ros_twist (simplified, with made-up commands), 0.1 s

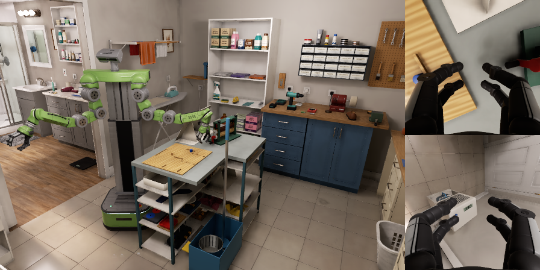R 547 -553 194, 56 -43 -70, 56 -43 71, 53, tips 19 -34 146, 18 35 146, -18 35 146, -18 -34 146. L 140 698 71, -22 -11 -97, -55 84 3, 32, tips 18 24 146, 18 -24 146, -18 -24 146, -18 24 146. Base. Camera 2200 646 896, -94 2 -35, 2 100 1

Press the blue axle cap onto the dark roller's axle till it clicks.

right_twist: {linear: {x: 0.000, y: 0.000, z: 0.000}, angular: {x: 0.00, y: 0.00, z: 0.00}}
right_gripper: {position: 0.053}
right_thumb: {thumb_x: 0.000, thumb_y: 0.000, thumb_z: 0.000}
right_index: {index_x: 0.000, index_y: 0.000, index_z: 0.000}
right_middle: {middle_x: 0.000, middle_y: 0.000, middle_z: 0.000}
right_ring: {ring_x: 0.000, ring_y: 0.000, ring_z: 0.000}
left_twist: {linear: {x: 0.052, y: -0.056, z: 0.009}, angular: {x: 0.56, y: -0.53, z: 1.25}}
left_gripper: {position: 0.033}
left_thumb: {thumb_x: 0.000, thumb_y: 0.000, thumb_z: 0.000}
left_index: {index_x: 0.000, index_y: 0.000, index_z: 0.000}
left_middle: {middle_x: 0.000, middle_y: 0.000, middle_z: 0.000}
left_ring: {ring_x: 0.000, ring_y: 0.000, ring_z: 0.000}
cmd_vel: {linear: {x: 0.000, y: 0.000}, angular: {z: 0.00}}
